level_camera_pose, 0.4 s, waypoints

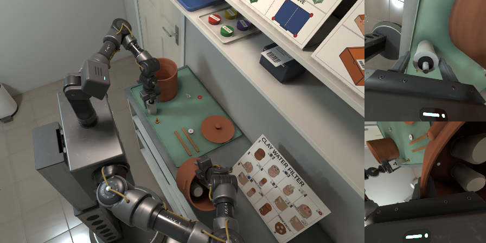R 81 1079 534, -32 72 62, 30 70 -65, 8. L -171 1226 1010, 0 100 1, 83 0 55, 72. Base. Camera 1317, 1 81 58, 100 -1 0
R520770383468572562530570435008 L457806502500600501583500555072 B500500500

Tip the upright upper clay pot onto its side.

R527768396459552574525585454000 L457807503500600500583500555072
